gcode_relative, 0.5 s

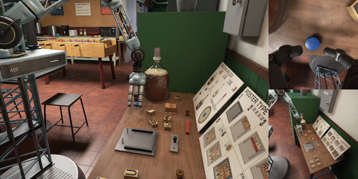R 497 463 46, 0 0 -100, 34 -94 0, 48, tips 0 -37 158, 30 124 157, 0 35 160, -30 125 157. Camera 983 -486 505, -44 82 -35, 88 47 0

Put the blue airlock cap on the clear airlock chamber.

G91 G1 X-2.2 Y-0.8 Z-29.7 A0.0 B0.0 C0.0 S48.3
